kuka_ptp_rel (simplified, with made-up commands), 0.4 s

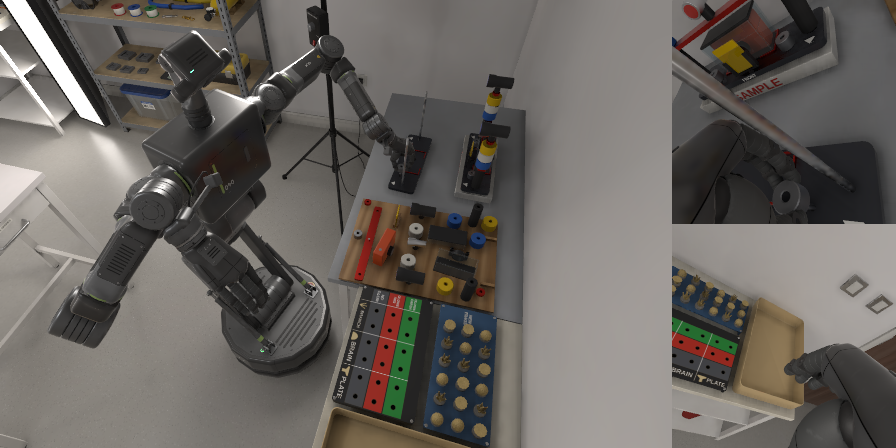R joints 98 64 -48 115 -95 109 -134, 381 -306 450, 0 0 -100, 100 0 0, 96, tips 15 -12 123, 21 106 124, 4 106 125, -13 107 122, -28 104 102. L joints 54 92 -83 115 36 -55 90, 355 511 63, 0 0 -100, -75 -66 0, 20, tips 16 -26 124, 25 -61 125, 7 -63 125, -10 -42 56, -22 -41 51. Torso joints 382. Base. Camera 770 -511 1126, -36 50 -79, 84 54 -5

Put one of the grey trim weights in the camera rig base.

L: PTP_REL {A1 -0.70, A2 -0.01, A3 -0.70, A4 0.08, A5 -2.29, A6 1.31, A7 2.40}
L: GRIP(5.7)
